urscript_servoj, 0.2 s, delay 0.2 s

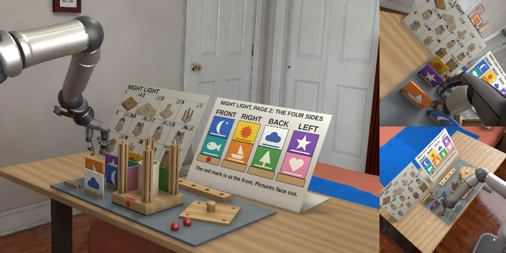R joints 107 12 41 90 -119 -51 112, 572 -34 111, 2 -1 -100, 96 -28 2, 20, tips 12 23 105, 20 56 106, 6 56 105, -9 33 56. Torso joints 824. Base. Camera -650 -1150 526, 83 53 -20, 54 -84 4
servoj([1.8649, 0.2137, 0.7190, 1.5715, -2.0688, -0.8885, 1.9587])
rq_move(190)
set_thumb([0.012, 0.023, 0.105])
set_index([0.020, 0.056, 0.106])
set_middle([0.006, 0.056, 0.105])
set_ring([-0.009, 0.033, 0.056])
set_torso([0.824])
set_base([0.000, 0.000, 0.0000])

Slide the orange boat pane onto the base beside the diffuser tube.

servoj([1.8182, 0.1818, 0.7236, 1.4960, -2.0599, -0.7941, 1.8525])
rq_move(188)
set_base([0.000, 0.000, -0.0002])
